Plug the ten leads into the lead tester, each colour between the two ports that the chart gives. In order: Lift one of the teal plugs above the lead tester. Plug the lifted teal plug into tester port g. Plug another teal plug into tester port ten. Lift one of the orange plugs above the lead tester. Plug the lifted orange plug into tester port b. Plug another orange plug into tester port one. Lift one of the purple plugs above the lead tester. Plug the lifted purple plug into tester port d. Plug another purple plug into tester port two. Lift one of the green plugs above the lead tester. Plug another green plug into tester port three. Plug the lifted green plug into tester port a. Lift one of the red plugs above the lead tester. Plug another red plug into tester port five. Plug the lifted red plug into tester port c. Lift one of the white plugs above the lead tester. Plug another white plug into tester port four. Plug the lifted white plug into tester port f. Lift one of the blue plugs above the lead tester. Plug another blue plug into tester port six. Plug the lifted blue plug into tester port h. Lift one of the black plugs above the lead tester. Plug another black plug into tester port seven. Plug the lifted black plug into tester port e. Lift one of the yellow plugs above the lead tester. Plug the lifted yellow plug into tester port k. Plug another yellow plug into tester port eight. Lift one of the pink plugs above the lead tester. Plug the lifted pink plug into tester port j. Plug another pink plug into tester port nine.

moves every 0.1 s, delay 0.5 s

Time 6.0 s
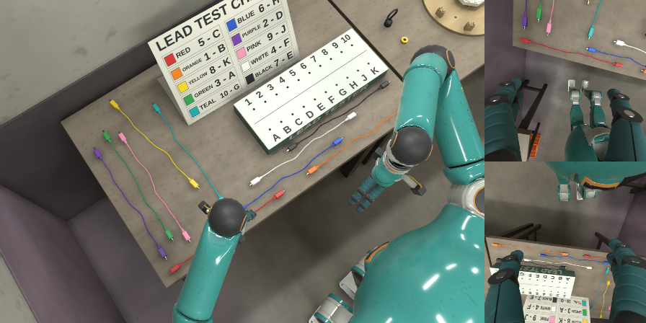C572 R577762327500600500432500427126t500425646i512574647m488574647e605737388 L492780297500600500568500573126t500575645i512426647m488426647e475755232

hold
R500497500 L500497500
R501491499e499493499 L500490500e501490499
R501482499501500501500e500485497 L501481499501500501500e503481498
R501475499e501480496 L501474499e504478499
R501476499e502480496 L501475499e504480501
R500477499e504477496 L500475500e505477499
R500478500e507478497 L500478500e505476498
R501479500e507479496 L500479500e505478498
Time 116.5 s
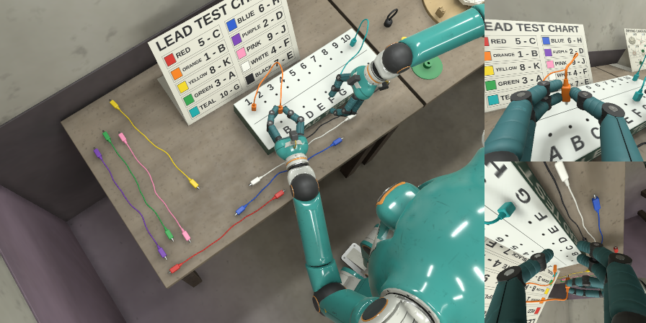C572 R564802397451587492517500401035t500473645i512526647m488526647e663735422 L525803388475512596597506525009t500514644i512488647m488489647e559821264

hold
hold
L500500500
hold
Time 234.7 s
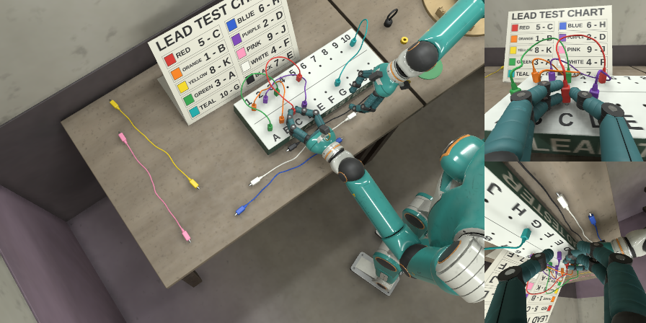C572 R577801399450587496507500400035t500473646i512526647m488526647e663748450 L536817394436508577577507563008t500514644i512489646m488489646e617823289

hold
hold
L500508501
L500509501
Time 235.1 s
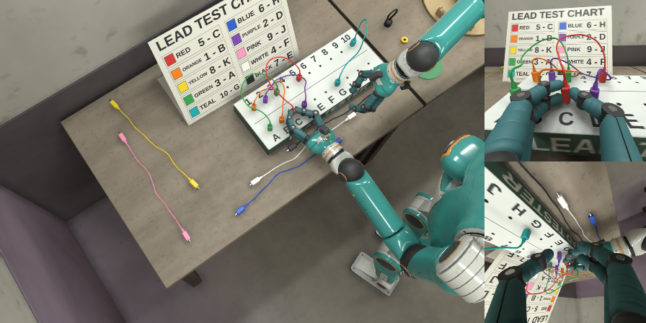C572 R577801399450587496507500400035t500473646i512526647m488526647e663748450 L536817394436507577577507563008t500514644i512489646m488490646e617823289

hold
hold
L499507500
L499505500
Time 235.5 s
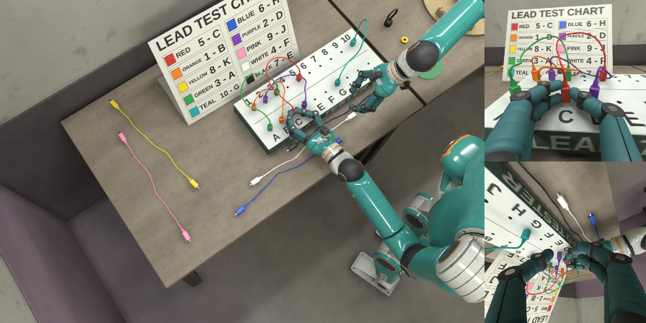C572 R577801399450587496507500400035t500473646i512526647m488526647e663748450 L536818394436507577577507563008t500514644i512489646m488489646e617823289

L499502500
L500499500
hold
hold
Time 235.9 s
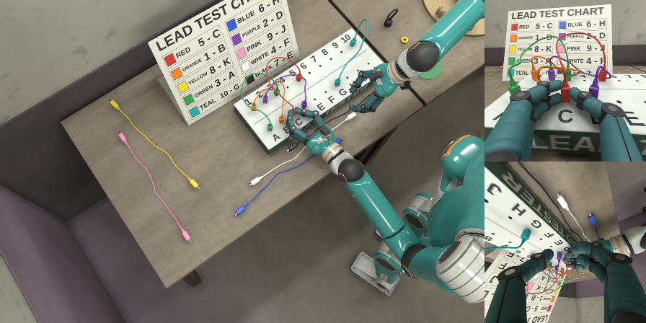C572 R577801399450587496507500400035t500473646i512526647m488526647e663748450 L536818394436507577577507563008t500514644i512489646m488489646e617823289

hold
hold
L499499501
L500498500
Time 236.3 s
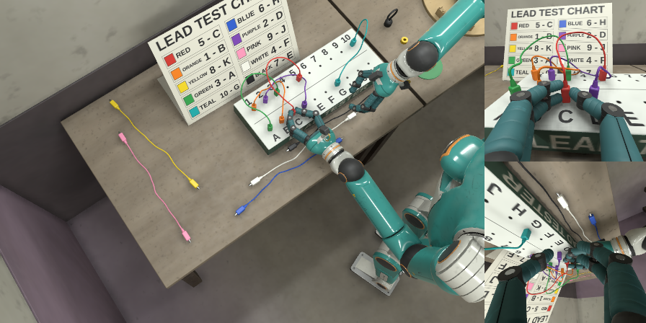C572 R577801399450587496507500400035t500473646i512526647m488526647e663748450 L536818394436508577577507563008t500514644i512489645m488489646e617823289

L500498500
hold
hold
hold
L500500500
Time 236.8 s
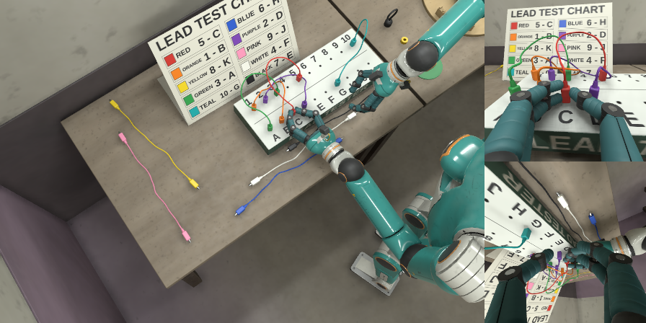C572 R577801399450587496507500400035t500473646i512526647m488526647e663748450 L536818394436509577577507563008t500514644i512489645m488489646e617823289

L500502500t500491496i500508497m500509496
Lt500497499i500503499m500503499
Lt500501500i500499500m500499500
Lt500502500i500498500m500498500
L500502500t500503500i500497500m500497500
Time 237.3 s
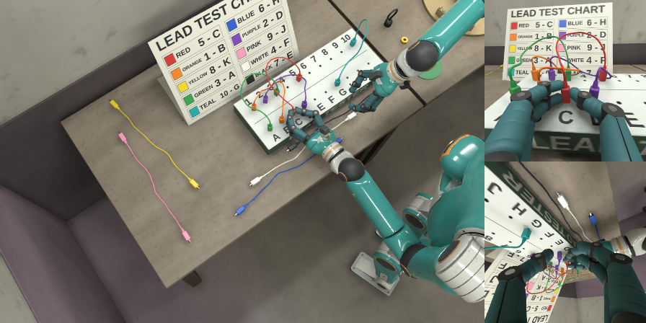C572 R577801399450587496507500400035t500473646i512526647m488526647e663748450 L536818394436509577577507563007t500514644i512490645m488489646e617823289

hold
Li500498500m500498500
Lt500499500
L501500499
L503499496
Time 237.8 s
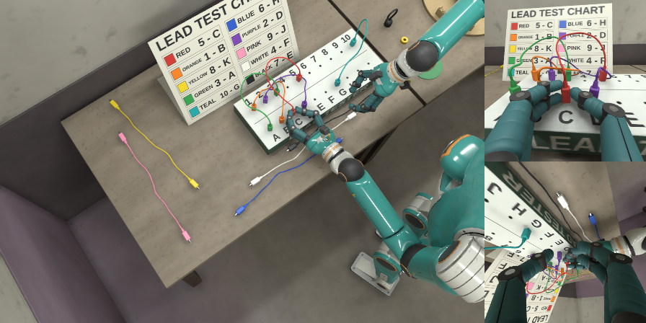C572 R577801399450587496507500400035t500473646i512526647m488526647e663748450 L536818394436508577577507563011t500516644i512488646m488488646e617823289

L507497491t500501500i500498500m500497500
L513495484499501500500
L517492477498502500500t500502501i500497501e506502473
L517489473495503501500e496502465
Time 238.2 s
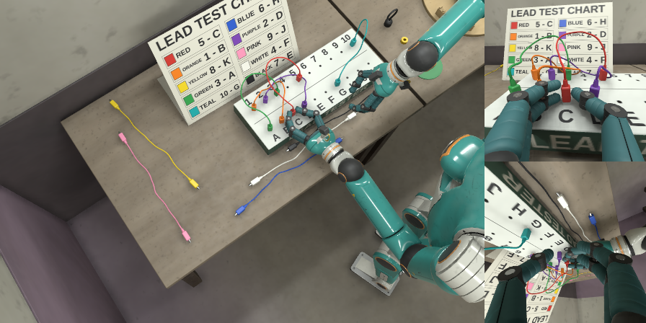C572 R577801399450587496507500400035t500473646i512526647m488526647e663748450 L536818394436509577577507563015t500517644i512485646m488485646e617823289

L514487473492506502500m500499501e482501461
L508487477489508502500t500501500i500499500e466499462
L503486481487510501500e453496467
L498488483486511501500
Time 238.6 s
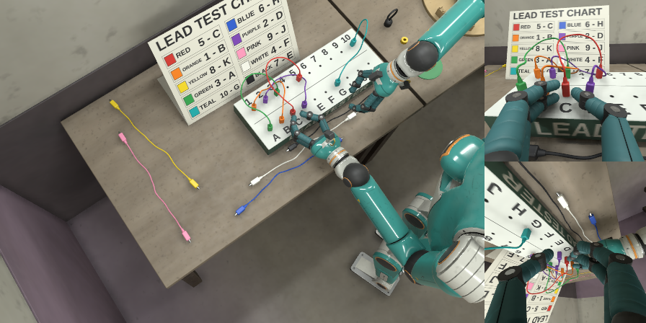C572 R577801399450587496508500400035t500473646i512526647m488526647e663748450 L541817389437509577578508562017t500518644i512484646m488483646e620823285

L494491484485511502500
L490494486485511503500
L487497487485511502500
L485498488485511502500
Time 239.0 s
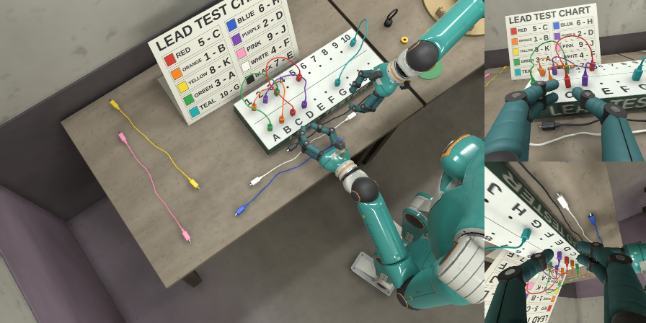C572 R577801399450587496507500400035t500473646i512526647m488526647e663748450 L546811378444519581583517553020t500519645i512482646m488482647e613824269

L485497488485511502500
L484498489485510502500
L484498489485510502500
L484498489485511502500
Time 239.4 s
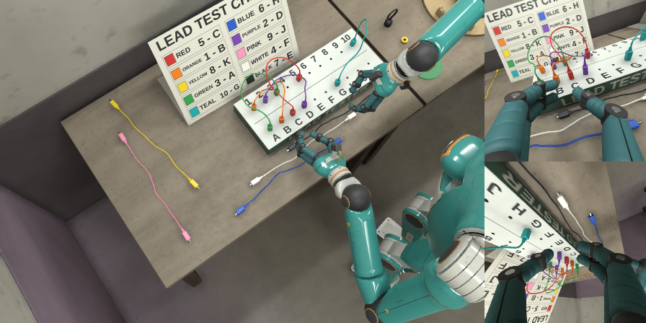C572 R577801399450587496507500400035t500473646i512526647m488526647e663748450 L544808372455534583589528536021t500519645i512482646m488482647e590818258

L484498489485511502500e464463495
L485498490485511501500
L485498490485511501500
L485497489486510502500
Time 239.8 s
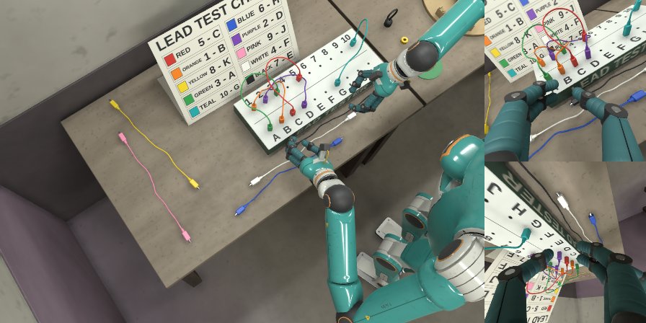C572 R577801399450587496507500400035t500473646i512526647m488526647e663748450 L538808367467551580592536515021t500519645i512482646m488482647e569806252

L486498489485510502500
L486498489485511502500
L485498490485511502500
L485500490485511502500
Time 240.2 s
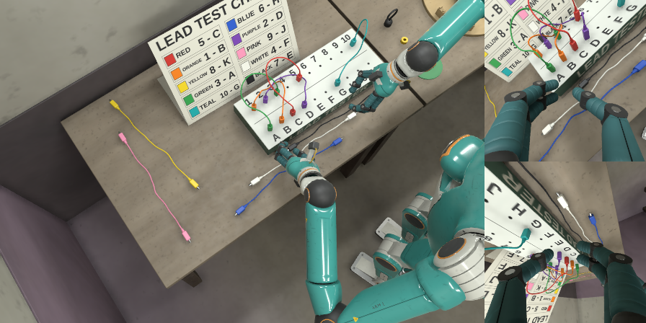C572 R577801399450587496507500400035t500473646i512526647m488526647e663748450 L532808362478567571591539491021t500520645i512482646m488482647e553791250

L485501491485510502500t500501500i500499500m500499499
L486502493485510502500
L486504495485511502500t500502500i500498500m500498500
L487505496485511502500
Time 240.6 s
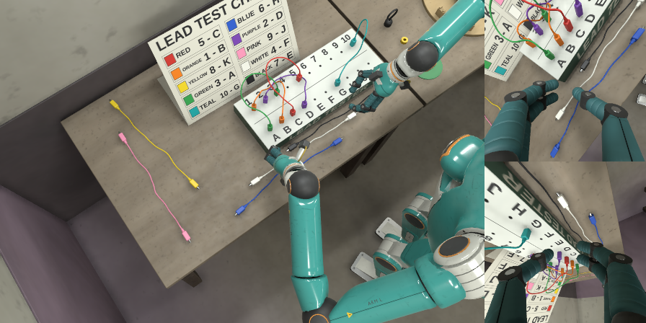C572 R577801399450587496507500400035t500473646i512526647m488526647e663748450 L525807356487582555586537465021t500519645i512482646m488482647e545779252

L487505496485510502500i500498500m500498500
L487505496486510502500m500499500
L487506496486510502500t500501500m500499500
L488509496487510502500i500499500m500499500
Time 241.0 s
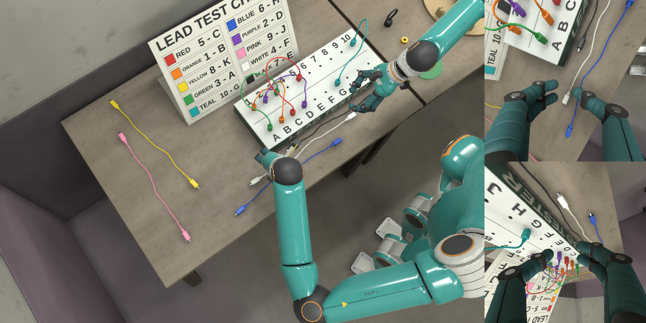C572 R577801399450587496507500400035t500473646i512526647m488526647e663748450 L519808352492593537578529445022t500520645i512481646m488481646e539771258

L489513497488508502500
L493518498492506502500
L496519499495503502500
L498516500497502501500
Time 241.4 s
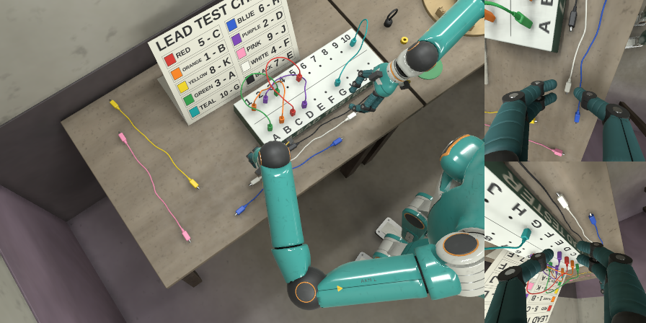C572 R577801399450587496507500400035t500473646i512526647m488526647e663748450 L513810350494598517567516428025t500522645i512479646m488480646e536767267

L499510501
hold
hold
L499500500
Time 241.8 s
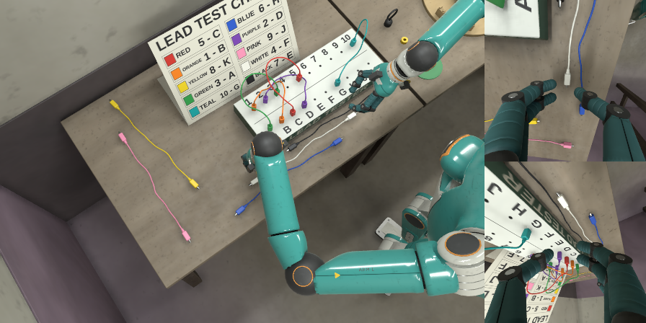C572 R577801399450587496507500400035t500473646i512526647m488526647e663748450 L509816348493600503559506419027t500522645i512479647m488479646e535766275

hold
L500501500
L500504500t500497499i500503499m500503499
L500509500t500498500i500502500m500502500
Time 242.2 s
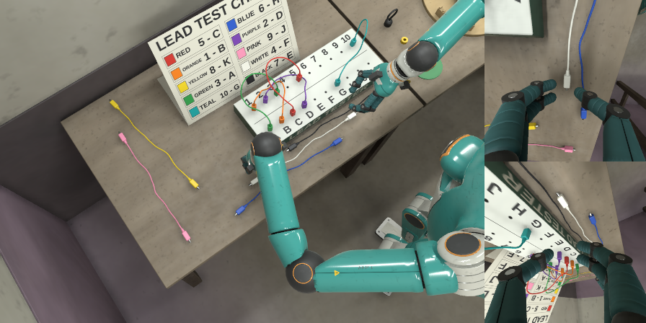C572 R577801399450587496507500400035t500473646i512526647m488526647e663748450 L509820348493600501557505418027t500522645i512479647m488479646e535768276

L500517499500499500500t500496499i500503499m500503499
L500522499t500491497i500507498m500507498
L500518499t500499500i500501500m500501500
L499511499t500496499i500503499m500503499
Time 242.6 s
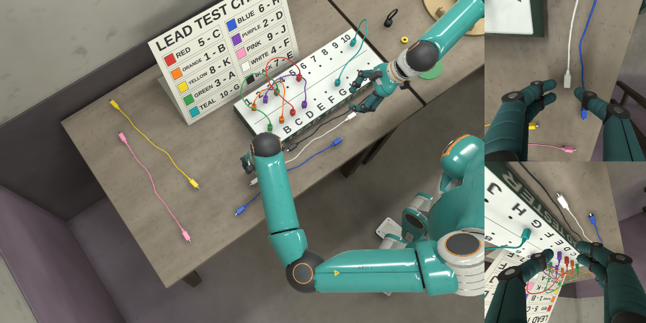C572 R577801399450587496507500400035t500473646i512526647m488526647e663748450 L508820348493600501558505418027t500522645i512479647m488479646e535768276

L500509499t500505502i500497501m500497501
L500509500m500497501
L500507501
L500506501i500499501
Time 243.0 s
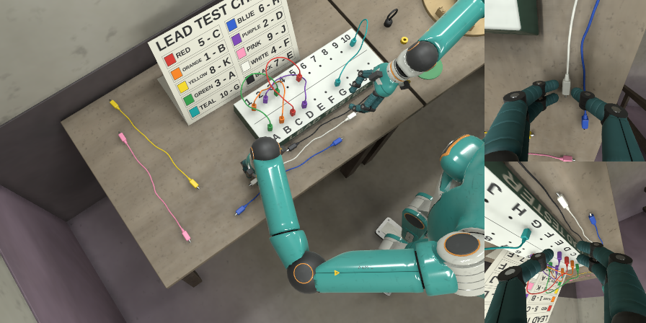C572 R577801399450587496507500400035t500473646i512526647m488526647e663748450 L508828348493600501558505419015t500516643i512484645m488484645e536771276

L501506500t500497501i500503501m500504501
hold
Li500505500m500505500
Lt500497501i500505500m500506500
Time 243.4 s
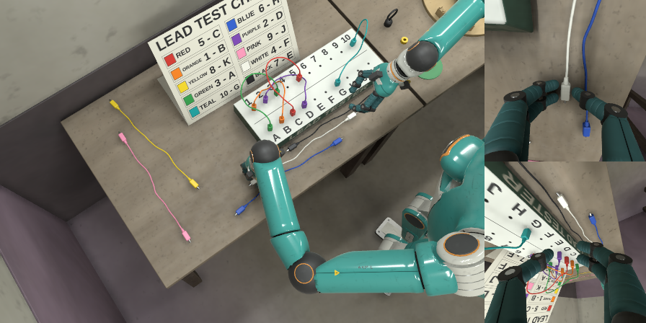C572 R577801399450587496507500400035t500473646i512526647m488526647e663748450 L508831348493600501558505419020t500519645i512482646m488482646e537773276

Lt500496501i500505500m500506500
Lt500496500i500505500m500506500
Lt500501500i500503500m500501500
Lt500494498i500505498m500505498
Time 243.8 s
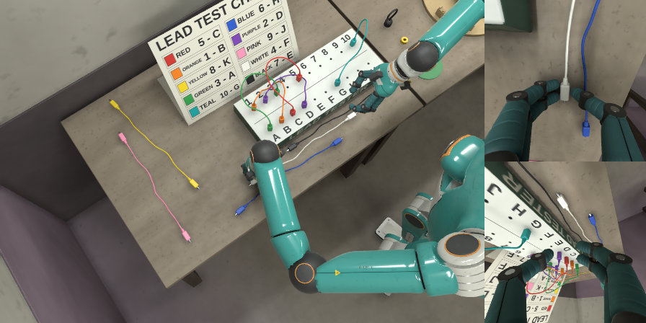C572 R577801399450587496508500400035t500473646i512526647m488526647e663748450 L508831347493600501558505419017t500517645i512483647m488484647e537773276

Lt500488495i500508496m500509496
Lt500482493i500511495m500512494
hold
Lt500484494
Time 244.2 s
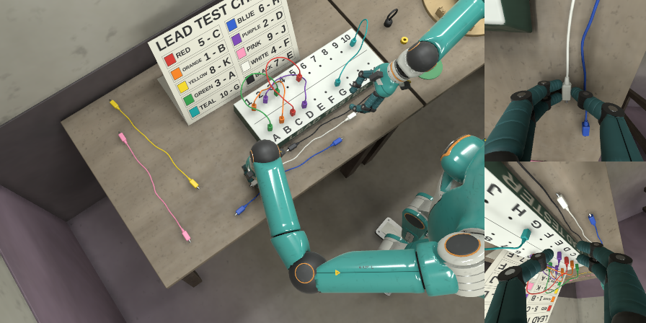C572 R577801399450587496507500400035t500473646i512526647m488526647e663749450 L508831347493600501558505419012t500517645i512488647m488489647e537773277

hold
hold
L500504502t500492497i500505498m500505498
L500502502t500499500i500501500m500501500
L500501502t500502500i500499500m500499500
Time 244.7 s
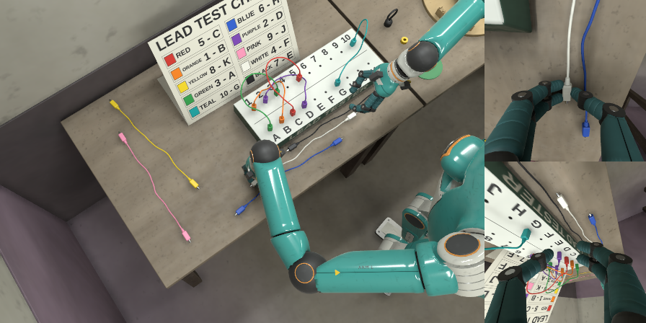C572 R577801399450587496507500400035t500473646i512526647m488526647e663748450 L508831347493600501558505419009t500516645i512490646m488490646e537773277

L500500501t500503500i500497500m500498500
L502500501t500503500m500497500
L503501502i500498500
L502503501
L501505500
L501506500
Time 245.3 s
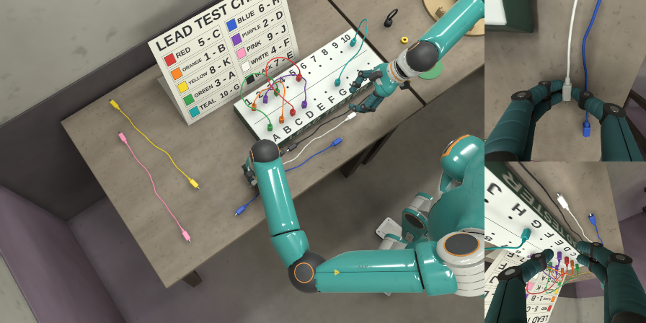C572 R577801399450587496507500400035t500473646i512526647m488526647e663748450 L508831348493600501558505419012t500517645i512489647m488489647e537773277

Lt500502501
Lt500498501i500505500m500506500
hold
hold
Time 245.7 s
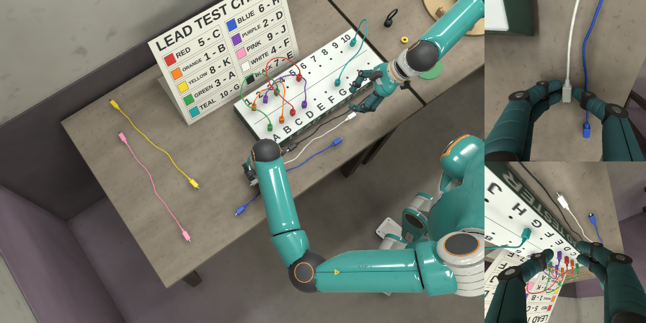C572 R577800399450587496507500400035t500473646i512526647m488526647e663748450 L509831348492600501558505419016t500519645i512486647m488486647e537773277

Lt500502501i500505500m500501500
Lt500499500i500503499m500503499
Lt500492497i500507497m500508496
Lt500486494i500510495m500512494
R500500501 L500503501t500485494i500510495m500512494
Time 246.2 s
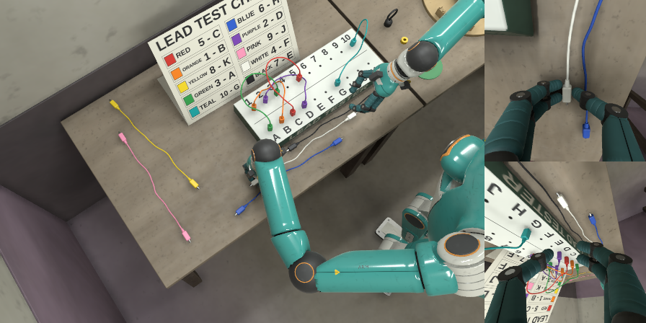C572 R577801399450587496507500400035t500473646i512526647m488526647e663748450 L509831348493600501558505419013t500518645i512488647m488489647e537773277

R503501502500499500500 L500498501501500499500t500486495m500511496
R507503503500496499500 L502487502502500497500
R512504505500494499500 L504475503503500496500t500489496i500508496m500509496
R517505507501493498500 L507466505505500493500t500491498i500506498m500507497
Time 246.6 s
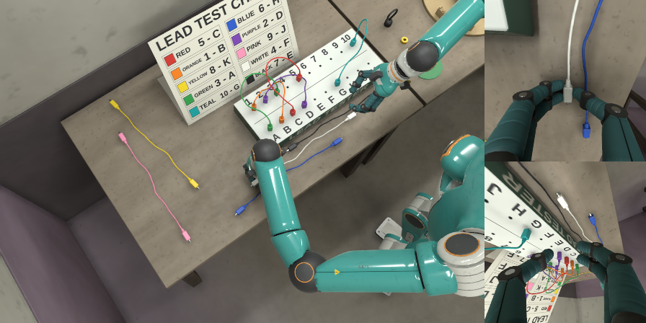C572 R577801399450587496507500400035t500473646i512526647m488526647e663748450 L509831348493600501558505419011t500519645i512491646m488491647e537773277

R520507508501491498500 L510463505507500489500t500491497
R520507508500490498500 L512462506509500486500e496487495
R521508509500491497500 L515464508510500485500i500507497
R519507509501492497500 L517465511510500485500
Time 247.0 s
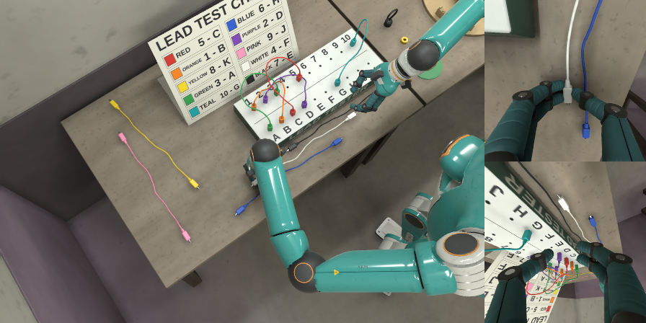C572 R579801400451587495510500401035t500473646i512526647m488526647e665748450 L509830349495600502558505419009t500517644i512491646m488492646e537772277

R515506506501493498500 L520468514510500485500t500490496i500508496m500508496
R510504504500494499500 L524468517510500485500t500491497i500507497m500508497
R506503503500496499500 L528469519510500484500t500490496i500508497
R503501502 L530469521510500484500t500491496i500507497
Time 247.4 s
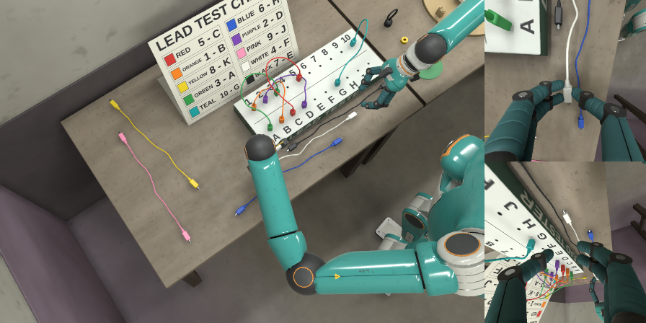C572 R587804403454588490523500403035t500473646i512526647m488526647e674746452 L514814351509599513559505419009t500517645i512490646m488492647e535767275

L531471522510500485500t500490496
L531470522510500485500
L531470522510500485500t500491497
L531471522510500485500
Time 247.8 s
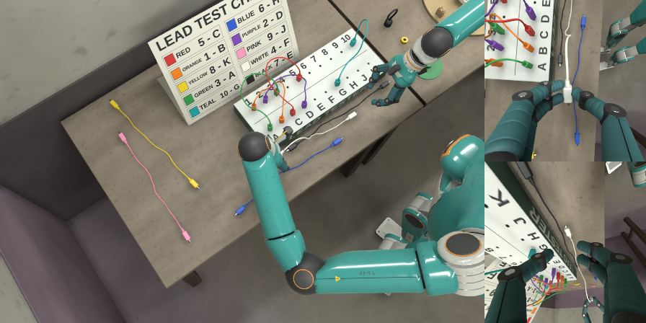C572 R593806406458590486532501405035t500473646i512526647m488526647e681745453 L522801356528593526560505420009t500517645i512491646m488492646e535766276

L531472522510500484500t500490496
L532473522510500484500t500491497
L533474522511500485500
L532474522510500485500
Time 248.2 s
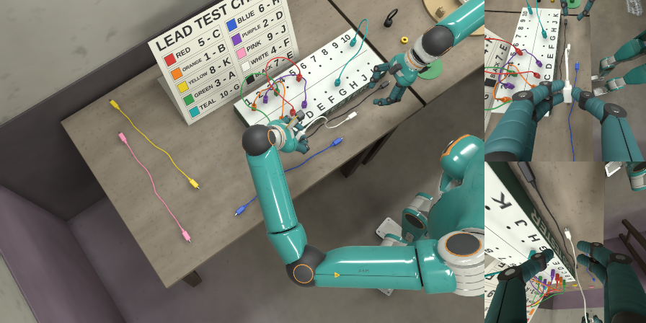C572 R594806407459590485534500406035t500473646i512526647m488526647e682744453 L537785367549577541561503421009t500517644i512491646m488492647e535769280

L529471521510499486500
L523467517509499488500
L517463512508499489500
L510464508507498491500
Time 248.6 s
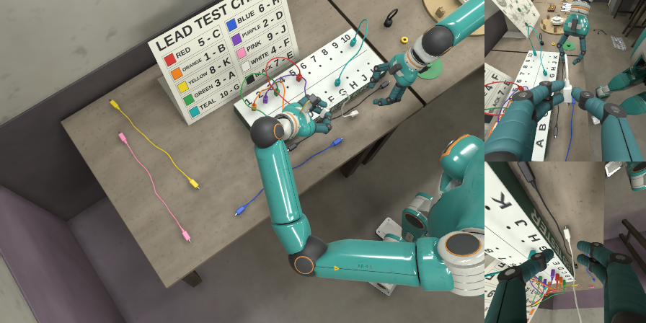C572 R594806407459590485534500406035t500473646i512526647m488526647e682744453 L549773376563560550561501421009t500517644i512491646m488492647e538773286

L504470505506498492500
L501479503506498493500
L499487503505498494500
L499493502504498495500
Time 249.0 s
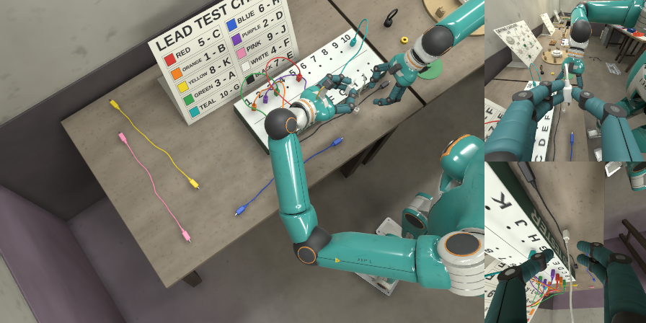C572 R594806407459590485534500406035t500473646i512526647m488526647e682744453 L563758387573535558562500422009t500517645i512491646m488492647e541778293

L499496501
L499498501501500498500
hold
hold
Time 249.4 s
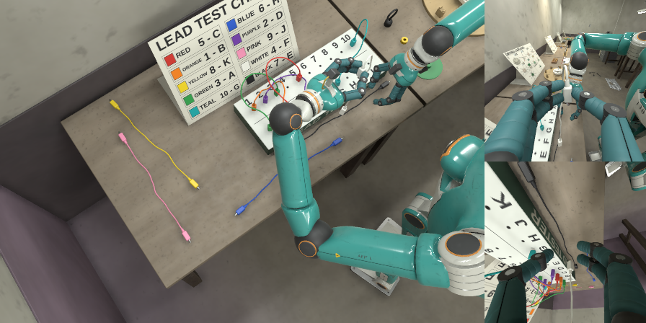C572 R594806407459590485534500406035t500473646i512526647m488526647e682744453 L566745389575520563564500423009t500517645i512491646m488492647e542778296

hold
hold
hold
hold
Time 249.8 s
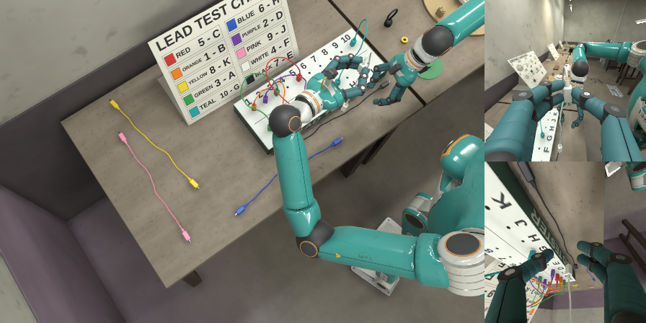C572 R594806407459590485534500406035t500473646i512526647m488526647e682744453 L565742390575514565566500424009t500517645i512491646m488492647e543780297

hold
hold
hold
hold
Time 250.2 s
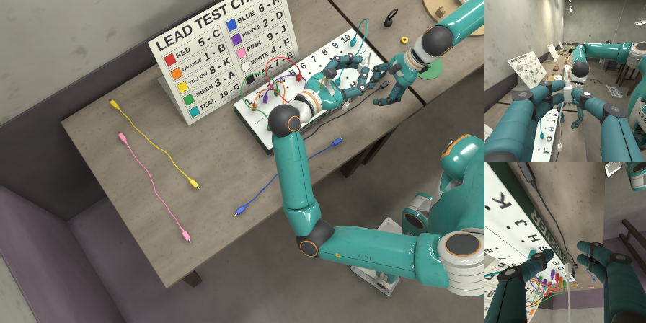C572 R594806407459590485534500406035t500473646i512526647m488526647e682744453 L565743390575514565565500424009t500517645i512491646m488492647e543780297

hold
hold
hold
R498501500500498500500
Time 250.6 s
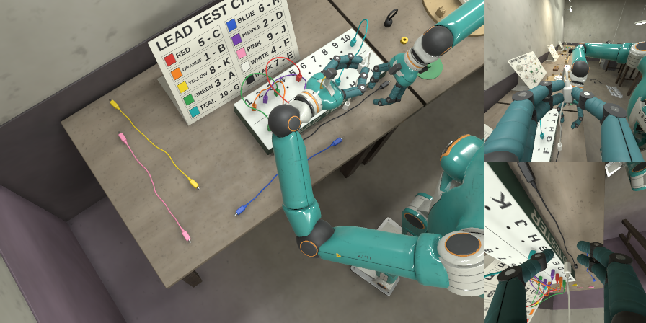C572 R594806407459590485534500406035t500473646i512526647m488526647e682744453 L565743390575514565565500424009t500517645i512491646m488492647e543780297

R494502499500497500500 Lt500490496i500506498m500507497
R489503498500494500500
R484503498500492499500t500501500i500499500m500499500
R480504498499490499500
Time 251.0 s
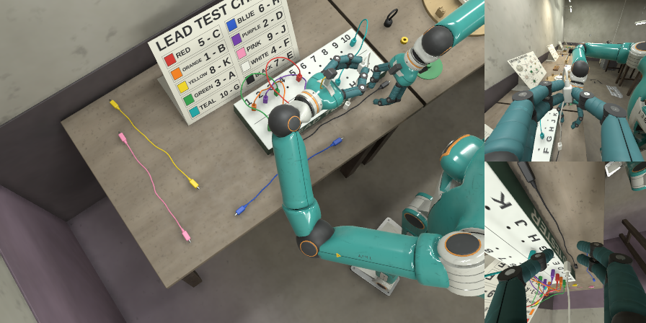C572 R594806407459590485534500406035t500473646i512526647m488526647e682744453 L565743390575514565565500424009t500517645i512491646m488492647e543780297

R478504497499489500500t500502500i500497500m500497500
R476504494500490500500t500504499i500497499m500497499
R475503491500493500500t500504500i500497500m500497500
R478503489500496500500t500504499m500498499
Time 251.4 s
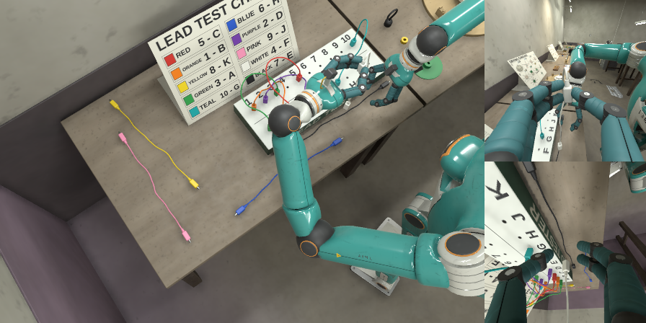C572 R591807406460590483540500409035t500473646i512526647m488526647e679745453 L565743390575514565565500424009t500517644i512490646m488492647e543780297

R482502490t500507498i500494499m500494499
R487501492t500502500i500499500m500499500
R492501495t500505499i500496499m500496500
R496500498t500497501i500501501m500501501
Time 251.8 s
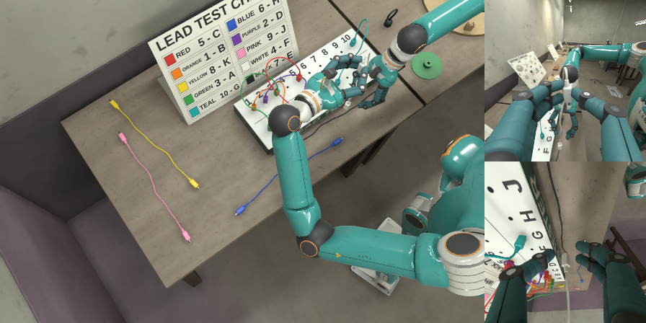C572 R581809404464590476554499416030t500476645i512523646m488523646e670748451 L565743390575514565565500424009t500517644i512490646m488492647e543780297

hold
R500500500
Rt500499500i500499500m500500501
Rt500504499i500497499m500497499
